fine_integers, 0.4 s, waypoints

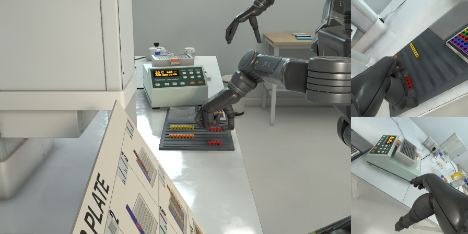R 343 -342 1060, 0 0 -100, 100 0 0, 96, tips 15 -12 123, 21 106 124, 4 106 125, -13 107 122, -28 104 102. L 479 179 869, 0 -1 -100, -100 0 0, 19, tips 17 -22 106, 17 -69 107, 6 -43 70, -10 -40 63, -21 -39 56. Base. Camera 538 1297 1280, 5 -95 -31, -100 -4 -1
34340,-34244,105982,-22207,-22204,-7,9600,1497,-1203,12307,2110,10564,12424,396,10632,12533,-1253,10668,12163,-2814,10435,10223,47887,17903,86872,22149,-22257,89,1931,1669,-2160,10606,1744,-6853,10731,618,-4329,7033,-952,-4003,6254,-2123,-3925,5648,0,0,0

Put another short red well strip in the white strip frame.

34359,-34278,105962,-22201,-22197,-21,9600,1492,-1200,12307,2112,10562,12425,393,10631,12533,-1256,10666,12164,-2816,10434,10224,48512,10463,88271,22148,-22264,71,1671,1677,-2258,10551,1788,-6600,10648,617,-4327,6905,-1052,-4120,6022,-2138,-4006,5473,-2,1,-3
